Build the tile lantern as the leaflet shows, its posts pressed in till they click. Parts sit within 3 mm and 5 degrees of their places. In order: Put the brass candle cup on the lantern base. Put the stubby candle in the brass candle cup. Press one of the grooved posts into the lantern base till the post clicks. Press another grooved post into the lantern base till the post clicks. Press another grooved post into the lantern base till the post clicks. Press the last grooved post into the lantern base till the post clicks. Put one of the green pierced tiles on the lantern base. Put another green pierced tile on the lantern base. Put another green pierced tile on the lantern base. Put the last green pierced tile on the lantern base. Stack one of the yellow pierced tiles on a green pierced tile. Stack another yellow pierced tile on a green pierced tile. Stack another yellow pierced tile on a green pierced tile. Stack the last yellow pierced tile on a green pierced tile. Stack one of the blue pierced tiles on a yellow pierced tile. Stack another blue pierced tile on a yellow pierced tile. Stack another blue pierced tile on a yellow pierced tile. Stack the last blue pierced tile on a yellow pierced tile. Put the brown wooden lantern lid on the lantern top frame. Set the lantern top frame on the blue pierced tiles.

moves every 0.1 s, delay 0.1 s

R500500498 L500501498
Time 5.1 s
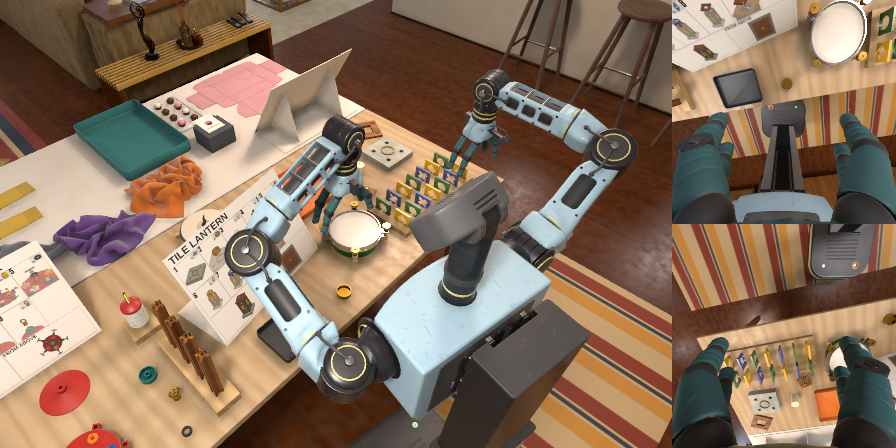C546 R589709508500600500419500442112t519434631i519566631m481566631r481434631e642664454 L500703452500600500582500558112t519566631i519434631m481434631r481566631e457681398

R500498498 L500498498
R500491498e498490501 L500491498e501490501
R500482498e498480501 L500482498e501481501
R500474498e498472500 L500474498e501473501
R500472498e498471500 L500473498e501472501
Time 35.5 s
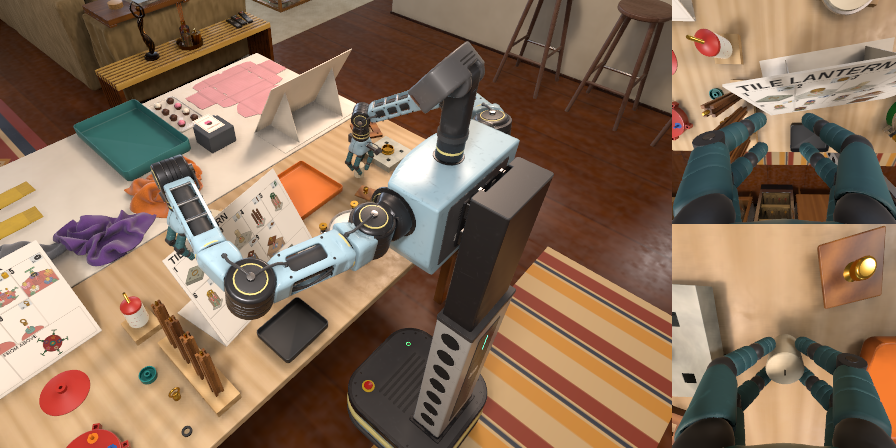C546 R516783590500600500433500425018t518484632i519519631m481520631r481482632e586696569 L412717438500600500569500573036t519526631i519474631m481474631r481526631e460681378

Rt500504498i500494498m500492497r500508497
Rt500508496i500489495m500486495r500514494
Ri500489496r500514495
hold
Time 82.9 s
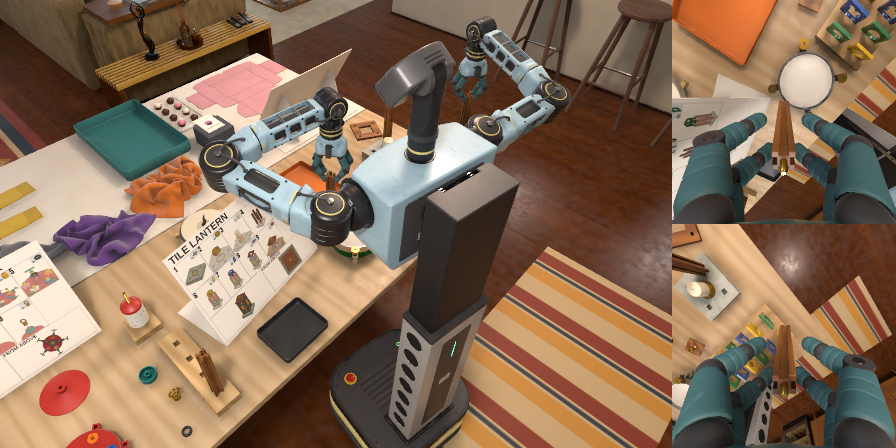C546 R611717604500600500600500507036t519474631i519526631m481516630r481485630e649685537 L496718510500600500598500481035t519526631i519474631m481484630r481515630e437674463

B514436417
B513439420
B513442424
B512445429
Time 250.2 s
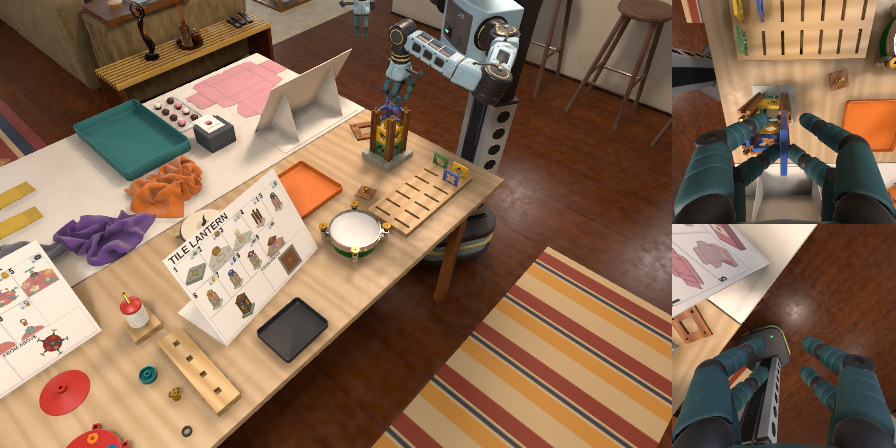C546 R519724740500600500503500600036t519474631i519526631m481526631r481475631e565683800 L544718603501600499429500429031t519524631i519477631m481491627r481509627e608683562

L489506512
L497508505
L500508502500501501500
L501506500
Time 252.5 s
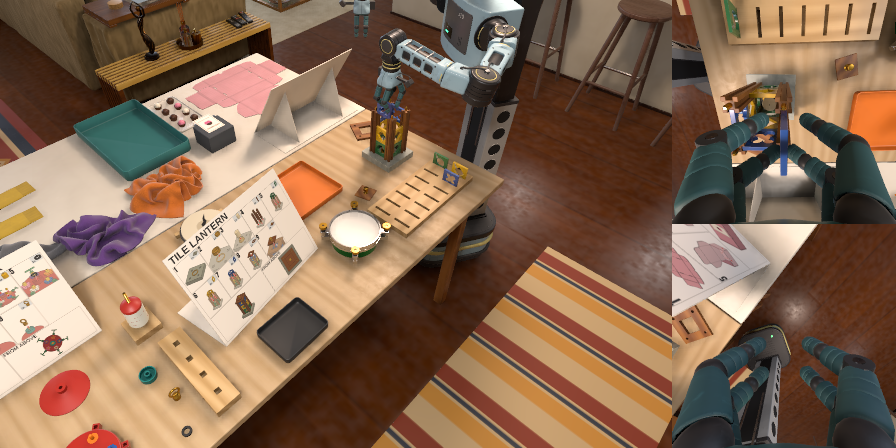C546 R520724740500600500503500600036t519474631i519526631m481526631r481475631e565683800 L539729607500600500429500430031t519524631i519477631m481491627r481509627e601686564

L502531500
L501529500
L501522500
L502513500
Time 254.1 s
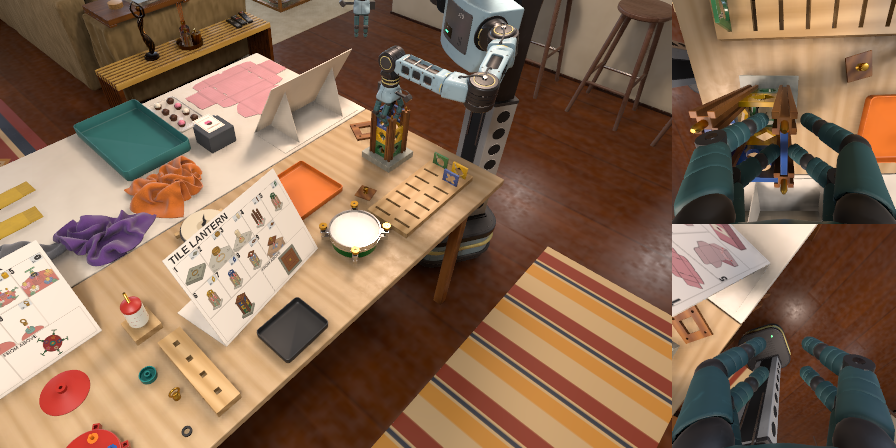C546 R520724740500600500503500600036t519474631i519526631m481526631r481475631e565683800 L539742608500600500429500430032t519525631i519477631m481488627r481512628e602691564

L511463494
L525464485m500494502r500506502
L542477473499499500500t500499500m500491503r500509503
L556492464m500490503r500510503
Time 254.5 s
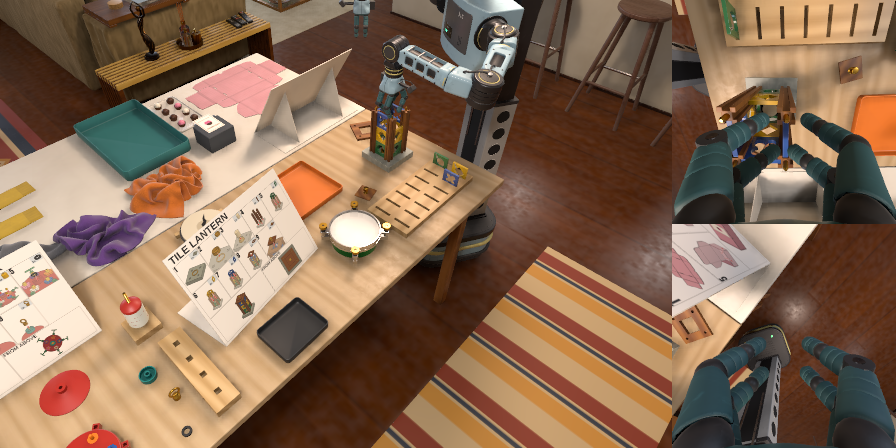C546 R519724740500600500503500600036t519474631i519526631m481526631r481475631e565683800 L542731606500600500429500430031t519525631i519477631m481488627r481512628e605687563

L562503458500499500500i500499500
L560514457m500495501r500505501
L553526457500499499500m500497501
L546538457
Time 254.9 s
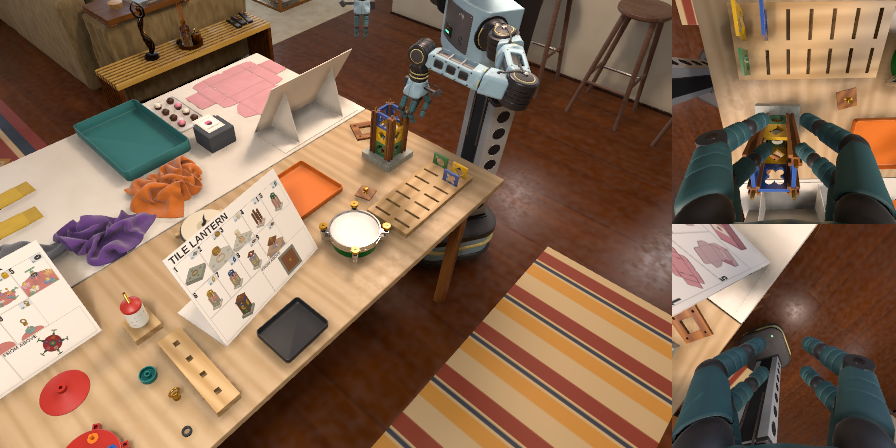C546 R520724740500600500503500600036t519474631i519526631m481526631r481475631e565683800 L562731593498600500429499429031t519524631i519477631m481479630r481522630e630685558

L540545457
L539549459500499499500
L541549463e543491513
L545546472e540491515
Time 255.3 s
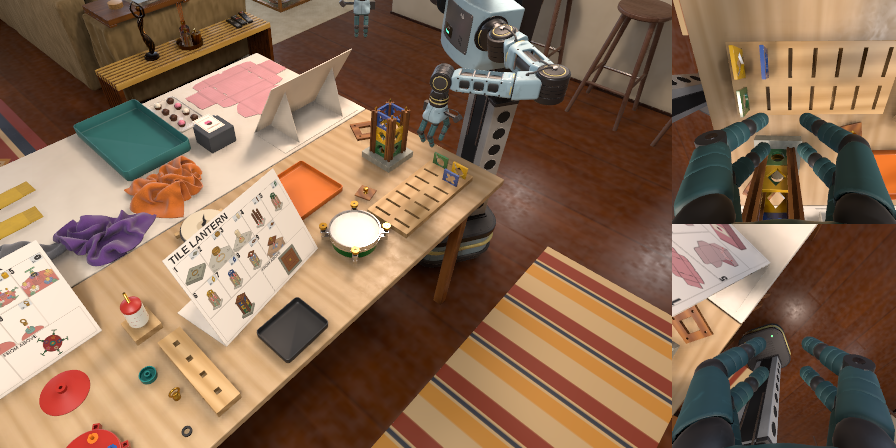C546 R520724740500600500503500600036t519474631i519526631m481526631r481475631e565683800 L577745578500600500430500428031t519524631i519476631m481477631r481523631e651682561

L547541483499499500500
L545534493
L538527499
L527520500
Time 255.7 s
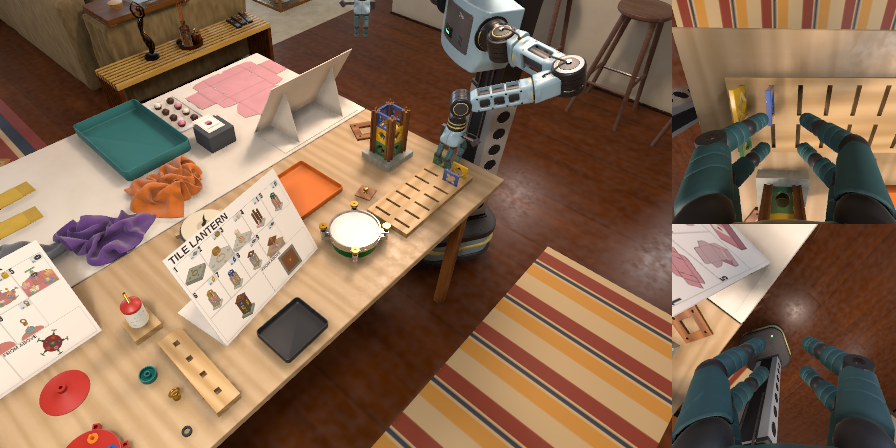C546 R520724740500600500503500600036t519474631i519526631m481526631r481475631e565683800 L592761571500600500431500428031t519524631i519476631m481477631r481523631e664678566

L516516501
L507512500
L502510500
L501507500
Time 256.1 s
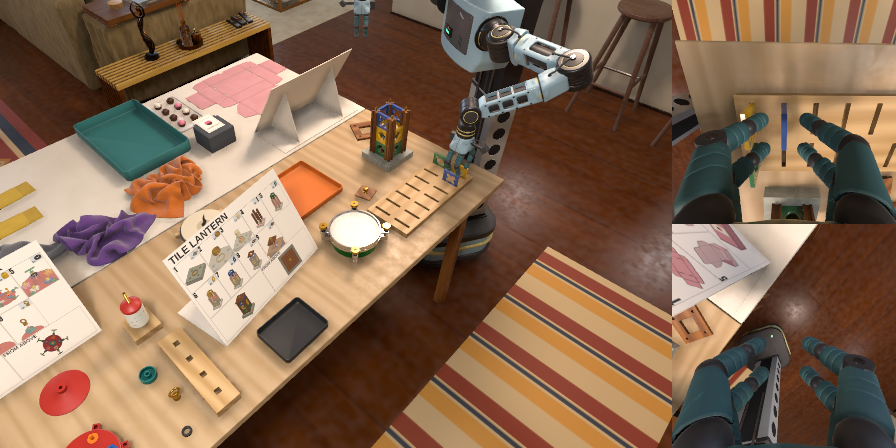C546 R520724740500600500503500600036t519474631i519526631m481526631r481475631e565683800 L599767571500600500431500428031t519524631i519476631m481477631r481523631e667676568

L501505501
hold
L501501501
hold
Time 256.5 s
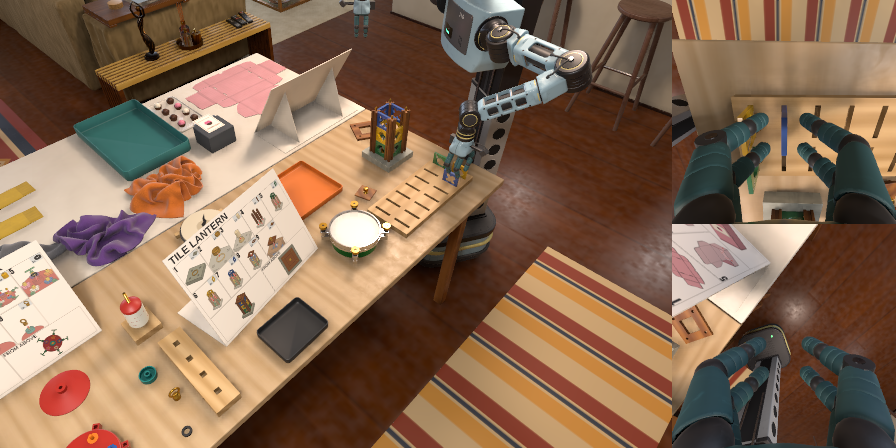C546 R520724740500600500503500600036t519474631i519526631m481526631r481475631e565683800 L599769571500600500431500428031t519524631i519476631m481477631r481523631e666677568

hold
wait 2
L501508500
L500517500
L500522500
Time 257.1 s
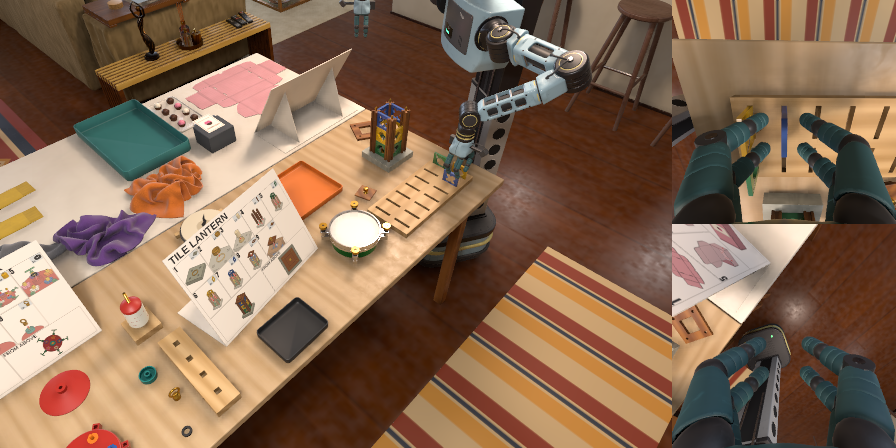C546 R520724740500600500503500600036t519474631i519526631m481526631r481475631e565683800 L599771571500600500431500428031t519524631i519476631m481477631r481523631e665677567

L500520500
L501512501
hold
hold
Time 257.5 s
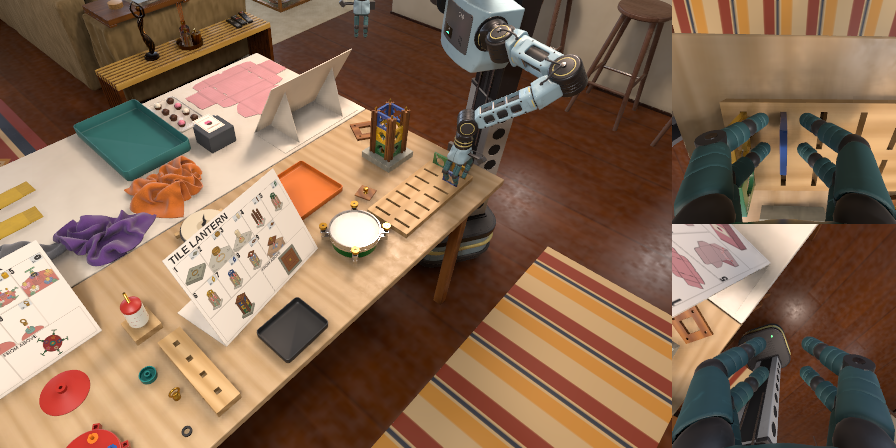C546 R520724740500600500503500600036t519474631i519526631m481526631r481475631e565683800 L599777571500600500431500427031t519524631i519476631m481477631r481523631e662678565

hold
hold
L501500500m500508500r500492500
Lm500517495r500484496
Lm500518494r500482494
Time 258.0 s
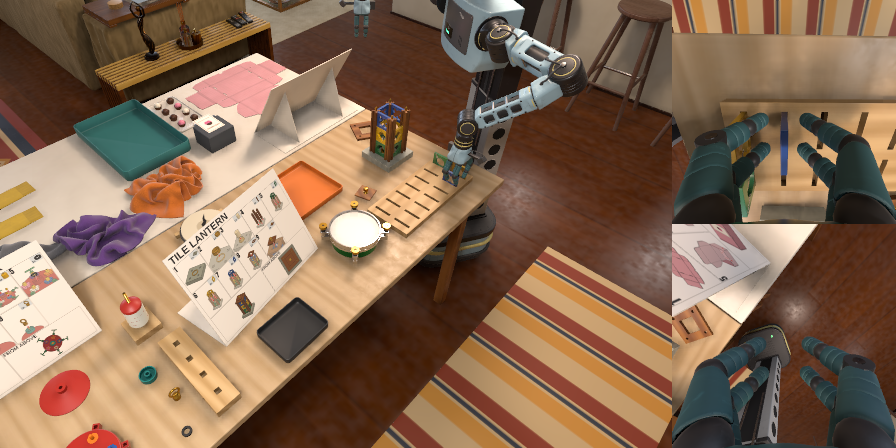C546 R520724740500600500503500600036t519474631i519526631m481526631r481475631e565683800 L599777571500600500431500428031t519524631i519476631m481478631r481522631e662678565

Lm500517493r500483493
Lm500516491r500483491
Lm500516491
Lr500484491
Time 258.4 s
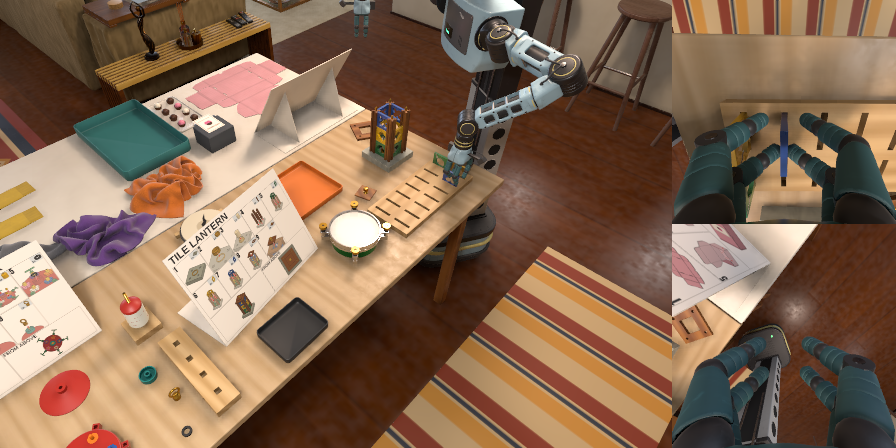C546 R520724740500600500503500600036t519474631i519526631m481526631r481475631e565683800 L599777571500600500431500428031t519524631i519476631m481490627r481510628e662678565

hold
hold
L501495501
L501490501
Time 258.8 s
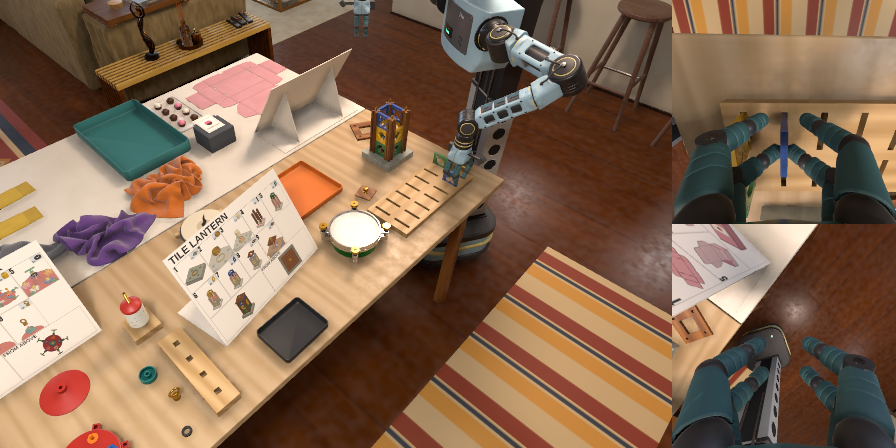C546 R520724740500600500503500600036t519474631i519526631m481526631r481475631e565683800 L599777571500600500431500428031t519524631i519476631m481491627r481510627e662678565

L501487500
L501484500
L501476500e512497507
L498466500501502500500e516498509
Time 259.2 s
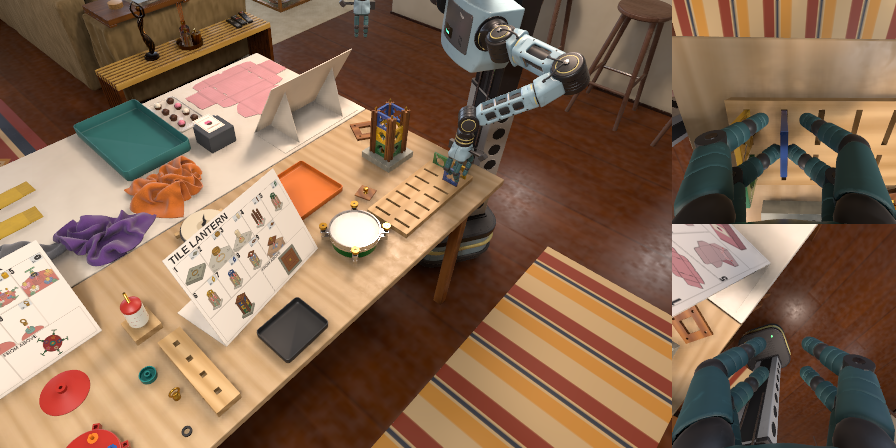C546 R520724740500600500503500600036t519474631i519526631m481526631r481475631e565683800 L599774571500600500431500428031t519524631i519476631m481491627r481510627e664677566

L488454499501509500500e508498505
L474447499500517500500e495502497
L457447501500529500500e475510486
L445452506500538500500e460517479
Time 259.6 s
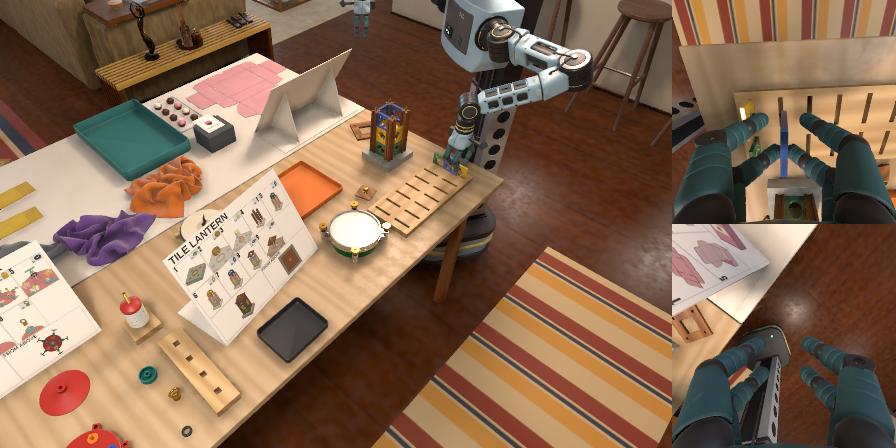C546 R520724740500600500503500600036t519474631i519526631m481526631r481475631e565682800 L596759570500600500425500434031t519524631i519476631m481491627r481509627e667676568

L444453518500544500500
L450452531500546500500
L457450542500546500500
L462449549500545500500
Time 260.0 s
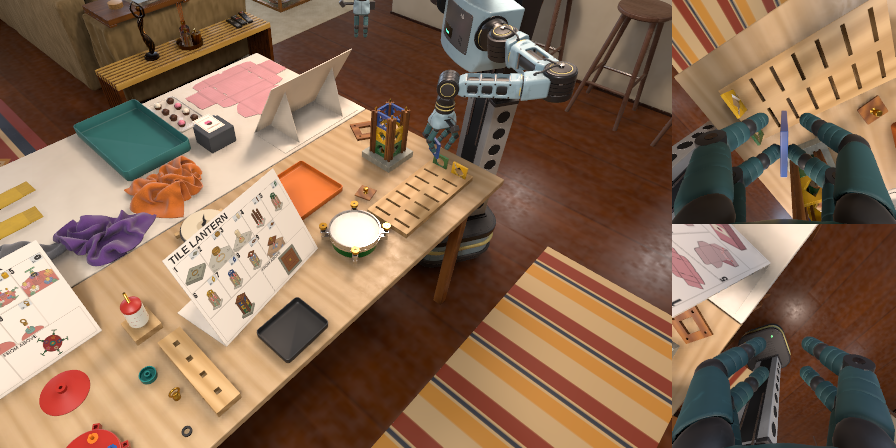C546 R519724739500600500503500600036t519474631i519526631m481526631r481475631e565683800 L577743575500600500403500476031t519524631i519476631m481491627r481509627e652682561

L463450551500545500500
L462453551501545500500
L459463549501543500500
L458473546501539500500
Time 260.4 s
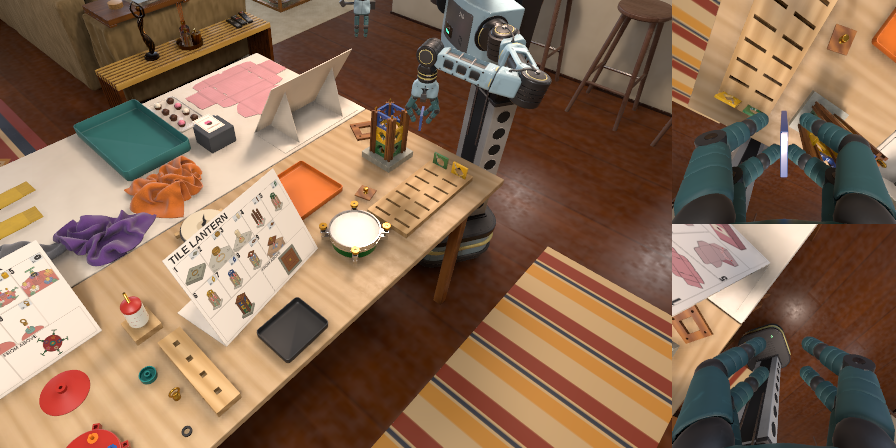C546 R520724740500600500503500600036t519474631i519526631m481526631r481475631e565683800 L564725591500600499404500529031t519524631i519476631m481491627r481509627e631684558

L461484539500533501500
L468492531500526501500
L479500520500517501500
L489505511
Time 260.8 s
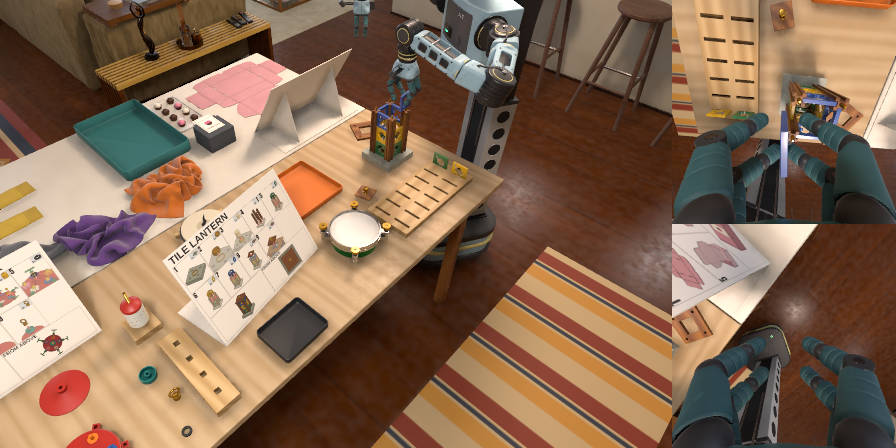C546 R519724740500600500503500600036t519474631i519526631m481526631r481475631e565683800 L549718605500600500424500565031t519524631i519476631m481491627r481509627e609684561

L496508504501503501500
L499508501
L501506500
L501504500
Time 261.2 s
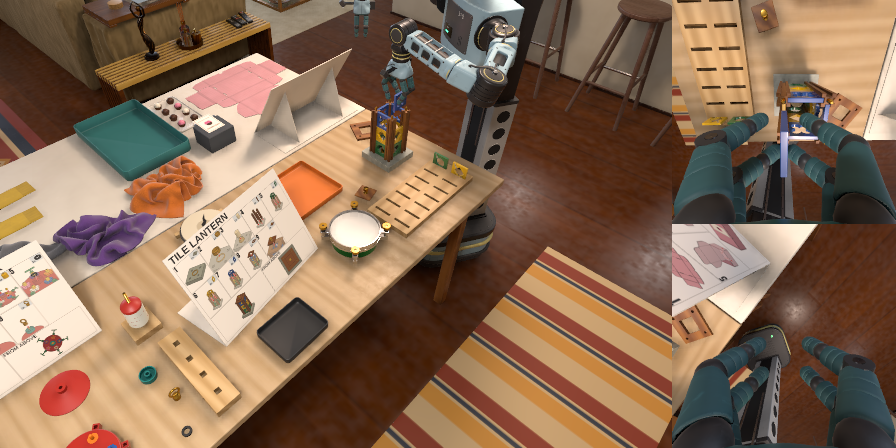C546 R520724740500600500503500600036t519474631i519526631m481526631r481475631e565683800 L546721608500600500430500571031t519524631i519476631m481491627r481509627e605686563

hold
L501501500
hold
hold
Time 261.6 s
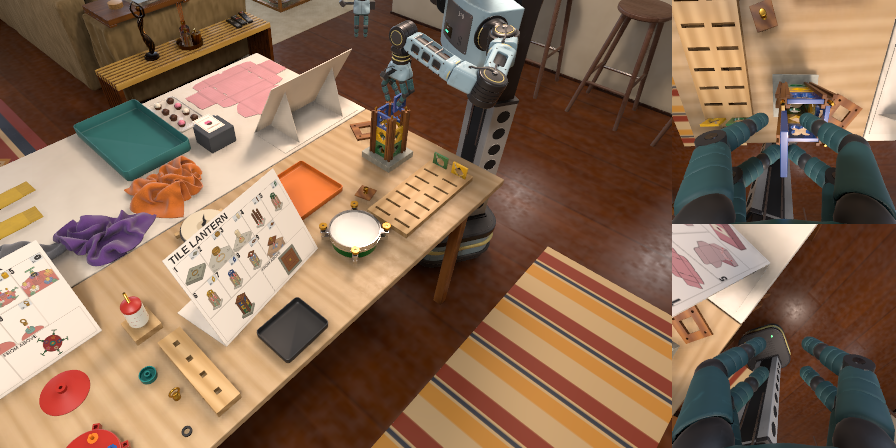C546 R520724740500600500503500600036t519474631i519526631m481526631r481475631e565683800 L546722608500600500430499571031t519524631i519476631m481491627r481509627e605686563

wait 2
L502505499
L503510499
L503514499
L502514499
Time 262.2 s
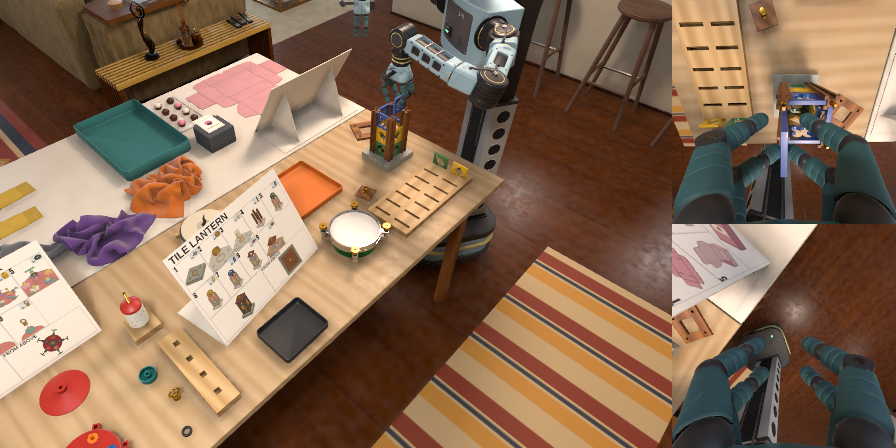C546 R520724740500600500503500600036t519474631i519526631m481526631r481475631e565683800 L546724607500600500430500571031t519524631i519476631m481491627r481509627e606687562

L501512499e501501500
L501509500e499499501
hold
hold
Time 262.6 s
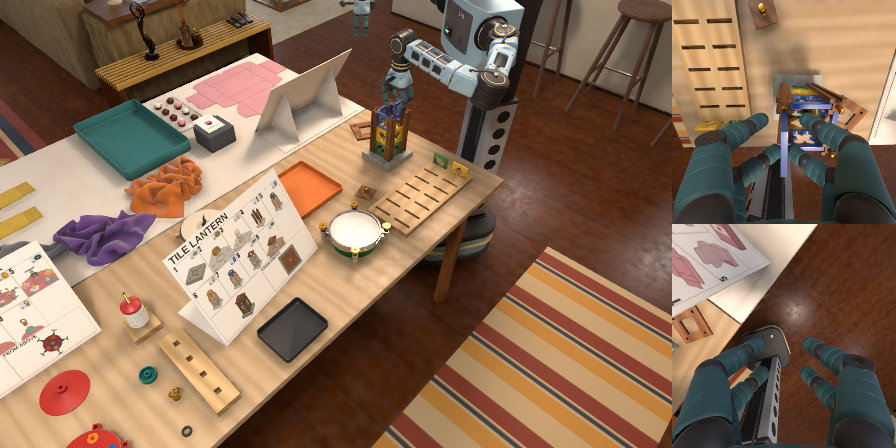C546 R520724740500600500503500600036t519474631i519526631m481526631r481475631e565682800 L546728607500600500430500571031t519524631i519476631m481491627r481509627e607687562

L501500500500500500500
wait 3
L501508500
L501516500
L501522500
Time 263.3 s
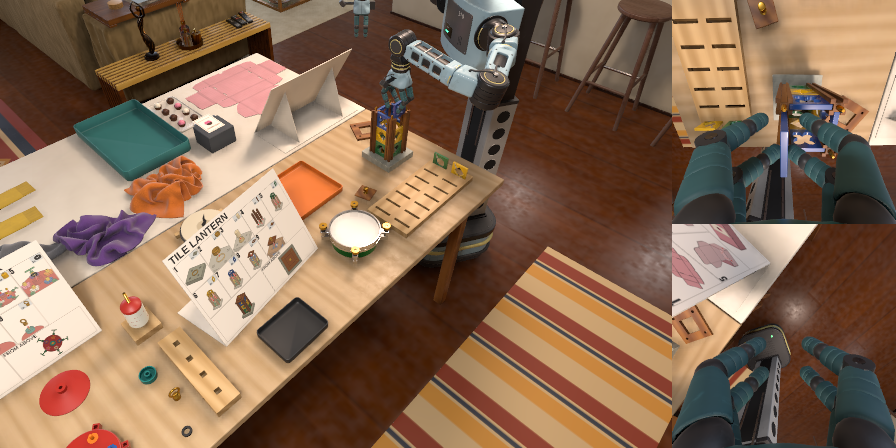C546 R520724740500600500503500600036t519474631i519526631m481526631r481475631e565682800 L546729607500600500430500571031t519524631i519476631m481491627r481509627e607687562

L501520500
L501513500
hold
hold
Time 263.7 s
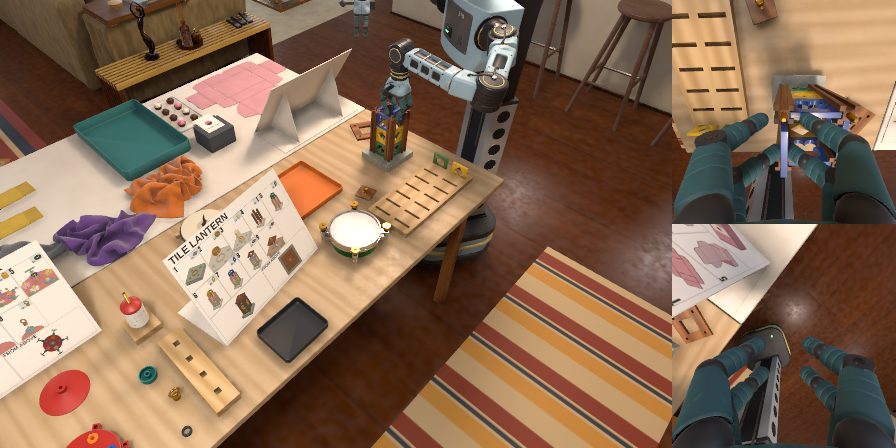C546 R520724740500600500503500600036t519474631i519526631m481526631r481475631e565682800 L546736607500600500430500571031t519524631i519476631m481491627r481509627e607690562

hold
Lm500512494r500488494
Lm500504498r500496498
Lt500501500i500499500m500499500r500501500
Lt500503500i500497500m500497500r500503500
Lt500502500i500499500
hold
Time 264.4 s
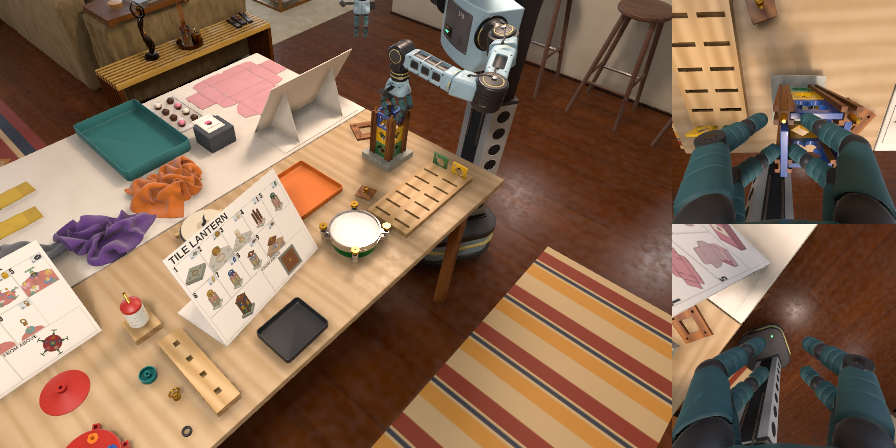C546 R520724740500600500503500600036t519474631i519526631m481526631r481475631e565682800 L546736607500600500430500571034t519525631i519475631m481488627r481512628e608690562

Lt500499500i500501500m500495501r500505501
Lm500491502r500508502
L501498500m500490503r500509503
L501490500m500492503r500508503
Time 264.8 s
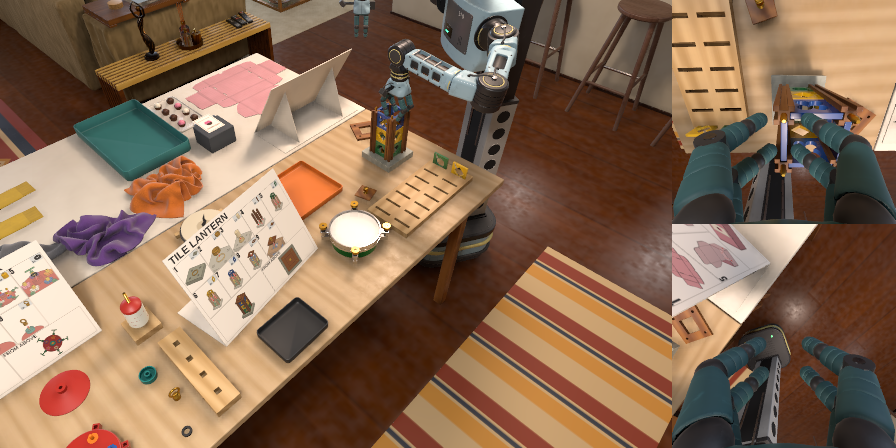C546 R520724740500600500503500600036t519474631i519526631m481526631r481475631e565682800 L546736607500600500430500571034t519525631i519475631m481483628r481517629e608690562

L499482497m500495502
L491478483m500497501
L480481467r500502500
L470488451499500500500
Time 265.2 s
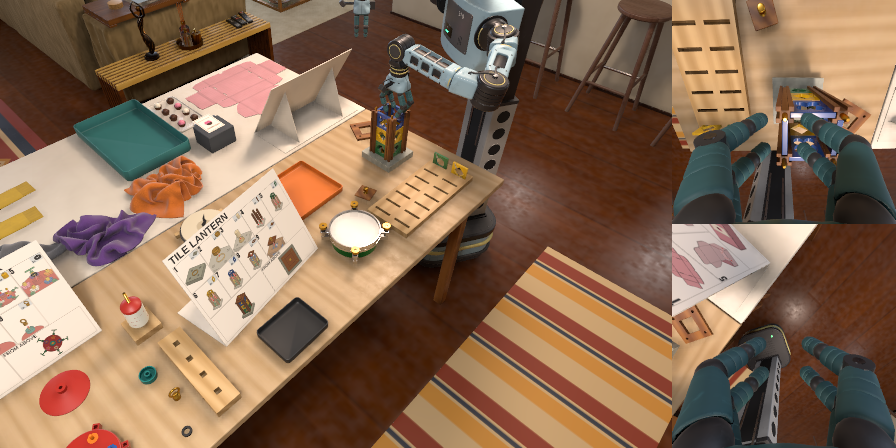C546 R520724740500600500503500600036t519474631i519526631m481526631r481475631e565682800 L544731604500600500430500571033t519525631i519475631m481477631r481523631e607688562

L464496442m500499500r500501500
L462508439
L464520441
L469538449
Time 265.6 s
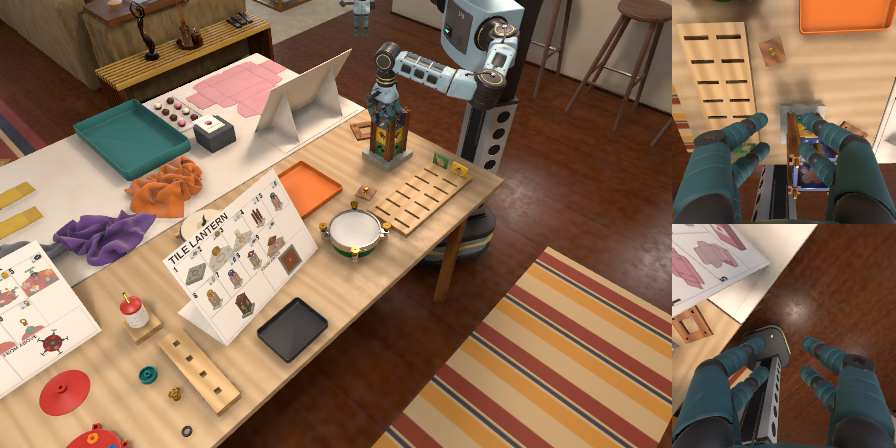C546 R520724740500600500503500600036t519474631i519526631m481526631r481475631e565682800 L532730585501600501430500571033t519525631i519475631m481476631r481524631e605688563

L475552457499500501500
L478562464
L480565466
L482562469
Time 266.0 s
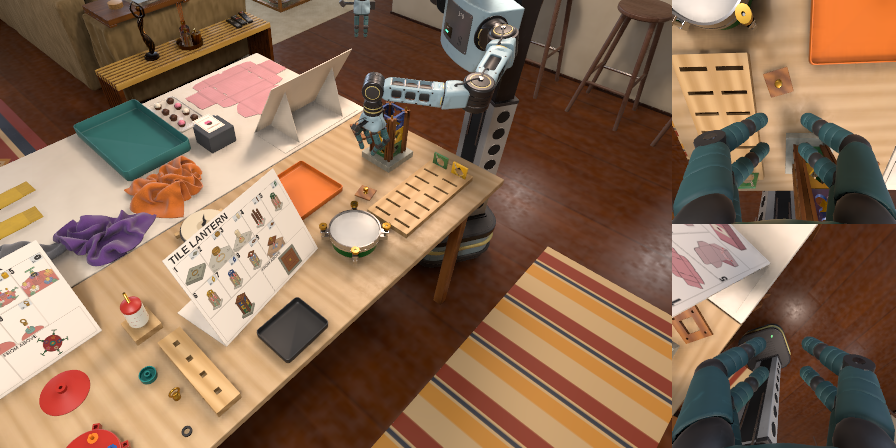C546 R520724740500600500503500600036t519474631i519526631m481526631r481475631e565682800 L523748570501600501430500571033t519525631i519475631m481476631r481524631e600692566

L485557473
L489549481
L493541488
L497530494
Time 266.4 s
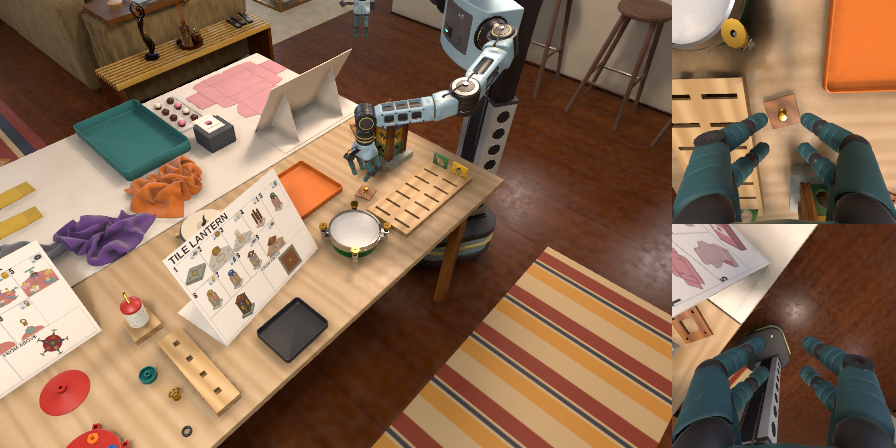C546 R520724740500600500503500600036t519474631i519526631m481526631r481475631e565682800 L518767561501600501430500571033t519525631i519475631m481476631r481524631e593699571

L499520498
L501513499
L501509500
L501506500
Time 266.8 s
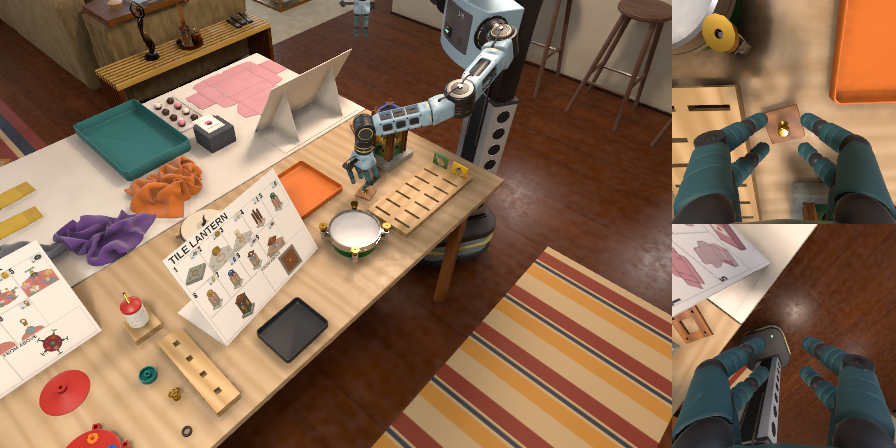C546 R520724740500600500503500600036t519474631i519526631m481526631r481475631e565682800 L517774560500600500430500571033t519525631i519475631m481476631r481524631e590702574

L501504501
L501502501
hold
L502500500
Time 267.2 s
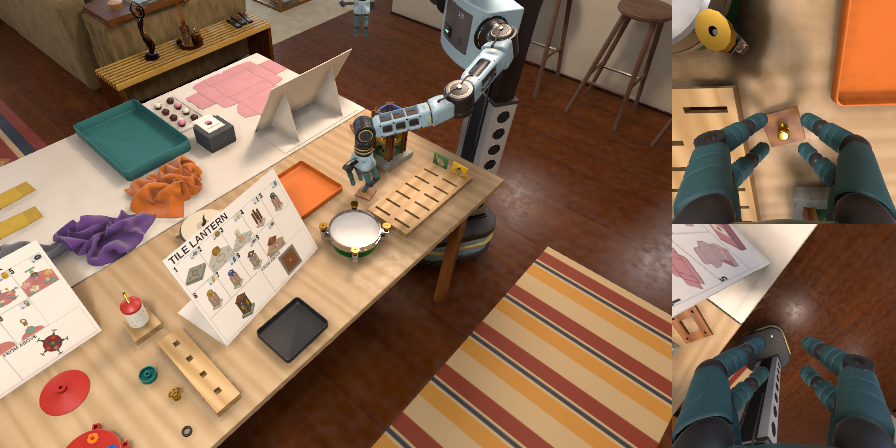C546 R520724740500600500503500600036t519474631i519526631m481526631r481475631e565682800 L517776560500600500430500571033t519525631i519475631m481476631r481524631e590703574

hold
hold
hold
L501509501
L502519501
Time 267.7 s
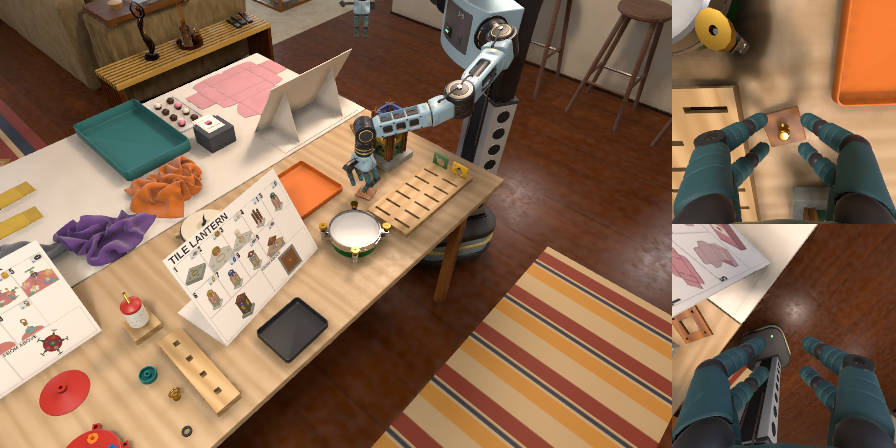C546 R520724740500600500503500600036t519474631i519526631m481526631r481475631e565682800 L517776560500600500430500571033t519525631i519475631m481476631r481524631e590703574

L502525501
L501522501
L502514500
hold
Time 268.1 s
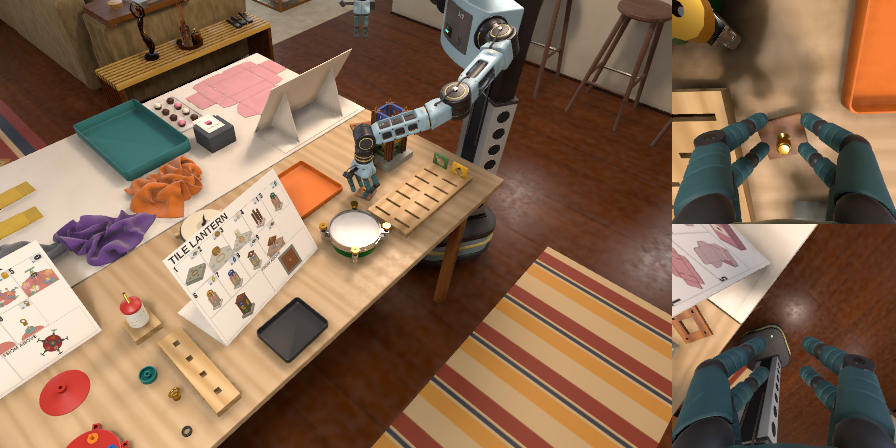C546 R520724740500600500503500600036t519474631i519526631m481526631r481475631e565682800 L517784560500600500430500571033t519525631i519475631m481476631r481524631e589706577

L502501500
hold
hold
Lm500508501r500491501
Lm500518494r500482494
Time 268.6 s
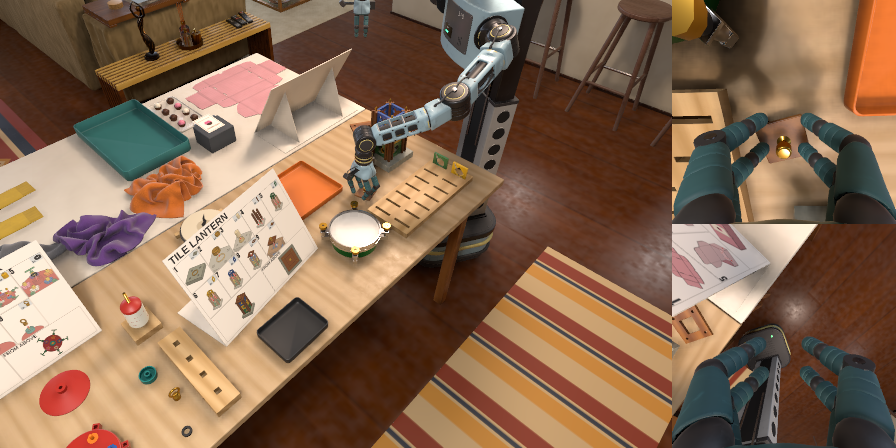C546 R520724740500600500503500600036t519474631i519526631m481526631r481475631e565682800 L517785560500600500430500571033t519525631i519475631m481476631r481524631e588707577

Lm500518494r500482494
Lm500518493r500482493
Lm500517492r500483492
hold
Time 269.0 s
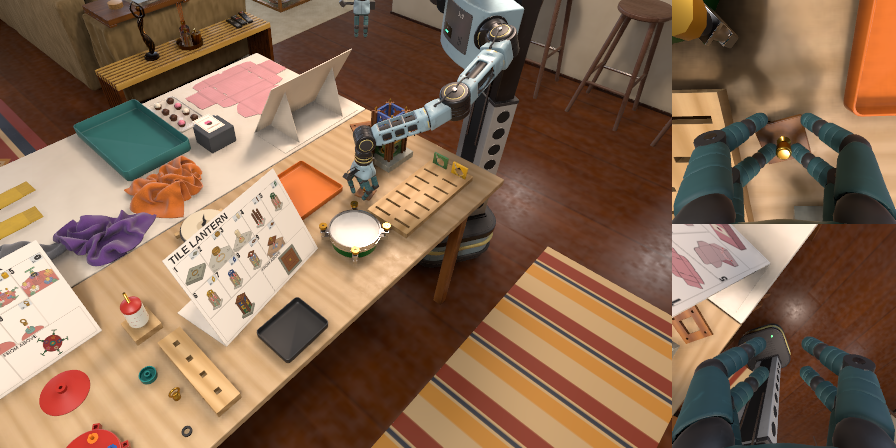C546 R520724740500600500503500600036t519474631i519526631m481526631r481475631e565682800 L517785560500600500430500571033t519525631i519475631m481485629r481514629e588707577

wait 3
R502497494t500488500i500511500m500512500r500488500 L501489500
R503493487500499500500t500476500i500523500m500524500r500476500 L501476500
R504489478t500466500i500534500m500534500r500465500 L501457500
R505486472500498500500t500470500i500532500m500532500r500468500 L501442503
